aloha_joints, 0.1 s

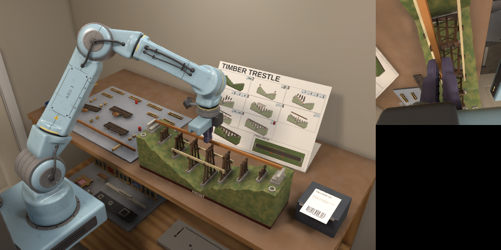R joints 6 33 -51 95 5 77 1, 447 -328 179, 0 -1 -100, -100 -5 0, 5. Torso joints 512. Base. Camera -320 -878 851, 64 53 -55, 63 -78 -2
[0.102, 0.571, -0.894, 1.653, 0.093, 1.346, 0.023, 0.06, 0.512, 0.000, 0.000, 0.000]

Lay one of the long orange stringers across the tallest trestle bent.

[0.097, 0.569, -0.894, 1.662, 0.097, 1.337, 0.026, 0.00, 0.512, 0.000, 0.000, 0.000]
